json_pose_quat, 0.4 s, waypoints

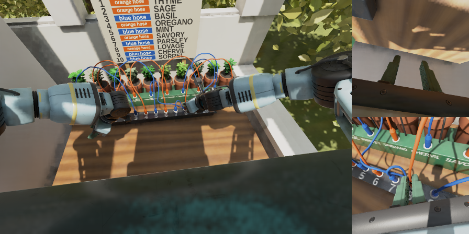R 585 -120 77, 60 38 -70, 53 -85 -1, 8. L 468 292 91, -1 71 -70, -100 -1 0, 40. Base. Camera 106 -9 620, 59 -7 -80, -12 -99 0
{"right": {"position": [0.585, -0.120, 0.077], "rotation": [0.111, -0.889, -0.250, -0.368], "gripper": 0.008}, "left": {"position": [0.468, 0.292, 0.091], "rotation": [0.271, -0.655, 0.649, 0.276], "gripper": 0.040}, "base": [0.000, 0.000, 0.000]}

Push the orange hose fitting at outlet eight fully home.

{"right": {"position": [0.586, -0.119, 0.067], "rotation": [0.110, -0.889, -0.250, -0.368], "gripper": 0.009}, "left": {"position": [0.468, 0.293, 0.090]}}
